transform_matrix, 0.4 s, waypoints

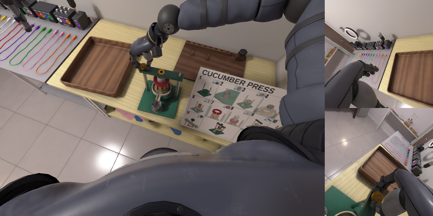R 507 -13 210, 0 -1 -100, 39 92 0, 18, tips 15 28 124, 25 59 125, 7 64 125, -10 40 58, -21 40 53. L 551 269 431, 1 0 -100, -97 -26 -1, 96, tips 15 12 123, 21 -106 124, 4 -106 125, -13 -107 122, -28 -104 102. Base. Head -12 66. Camera 107 -12 654, 40 -8 -91, -21 -98 0
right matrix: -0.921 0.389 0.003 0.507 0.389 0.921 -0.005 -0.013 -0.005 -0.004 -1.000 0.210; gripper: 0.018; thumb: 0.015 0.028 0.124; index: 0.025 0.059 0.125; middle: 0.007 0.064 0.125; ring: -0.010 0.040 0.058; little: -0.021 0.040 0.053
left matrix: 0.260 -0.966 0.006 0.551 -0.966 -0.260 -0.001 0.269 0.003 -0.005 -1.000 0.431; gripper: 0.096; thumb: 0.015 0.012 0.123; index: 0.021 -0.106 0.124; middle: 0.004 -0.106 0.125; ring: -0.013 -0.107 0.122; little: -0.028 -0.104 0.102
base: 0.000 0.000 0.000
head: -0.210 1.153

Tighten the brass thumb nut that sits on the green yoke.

right matrix: -0.567 0.824 -0.002 0.508 0.824 0.567 -0.004 -0.013 -0.003 -0.004 -1.000 0.210; gripper: 0.003; thumb: 0.020 0.057 0.113; index: 0.021 0.045 0.119; middle: 0.005 0.050 0.119; ring: -0.010 0.041 0.057; little: -0.021 0.041 0.052
left matrix: 0.260 -0.966 0.005 0.551 -0.966 -0.260 -0.001 0.269 0.002 -0.005 -1.000 0.430
